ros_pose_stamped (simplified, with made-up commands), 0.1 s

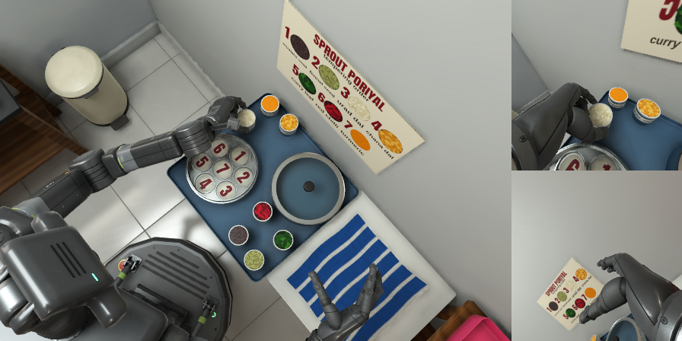R 375 -399 299, 82 56 13, 53 -82 23, 96, tips 15 -12 123, 21 106 124, 4 106 125, -13 107 122, -28 104 102. L 652 -28 75, 28 -49 -83, -87 -50 0, 30, tips 15 -15 125, 15 -77 126, 6 -44 67, -10 -40 60, -21 -40 54. Camera 322 -226 1064, 21 10 -97, 46 -89 1
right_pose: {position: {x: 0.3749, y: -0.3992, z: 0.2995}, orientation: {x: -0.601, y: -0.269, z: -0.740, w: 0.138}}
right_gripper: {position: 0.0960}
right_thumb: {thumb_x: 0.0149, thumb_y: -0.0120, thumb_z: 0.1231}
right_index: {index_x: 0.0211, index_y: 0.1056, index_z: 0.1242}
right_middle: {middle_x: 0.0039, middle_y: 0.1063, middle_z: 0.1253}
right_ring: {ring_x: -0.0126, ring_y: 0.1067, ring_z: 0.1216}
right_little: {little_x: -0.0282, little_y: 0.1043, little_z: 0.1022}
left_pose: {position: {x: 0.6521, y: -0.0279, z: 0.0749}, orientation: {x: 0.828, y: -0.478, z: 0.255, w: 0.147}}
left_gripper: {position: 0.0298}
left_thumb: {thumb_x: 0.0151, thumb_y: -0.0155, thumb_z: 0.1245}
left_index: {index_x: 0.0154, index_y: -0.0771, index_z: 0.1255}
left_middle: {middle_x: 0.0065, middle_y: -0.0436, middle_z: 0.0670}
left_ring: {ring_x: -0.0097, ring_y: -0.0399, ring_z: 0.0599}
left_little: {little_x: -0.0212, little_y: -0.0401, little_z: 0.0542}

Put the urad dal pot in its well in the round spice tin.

right_pose: {position: {x: 0.3748, y: -0.3990, z: 0.2996}, orientation: {x: -0.601, y: -0.269, z: -0.740, w: 0.138}}
left_pose: {position: {x: 0.6348, y: -0.0312, z: 0.1105}, orientation: {x: 0.822, y: -0.488, z: 0.252, w: 0.150}}
left_gripper: {position: 0.0154}
left_thumb: {thumb_x: 0.0170, thumb_y: -0.0371, thumb_z: 0.1205}
left_index: {index_x: 0.0174, index_y: -0.0564, index_z: 0.1215}
left_middle: {middle_x: 0.0065, middle_y: -0.0436, middle_z: 0.0640}
left_ring: {ring_x: -0.0097, ring_y: -0.0409, ring_z: 0.0569}
left_little: {little_x: -0.0212, little_y: -0.0411, little_z: 0.0522}
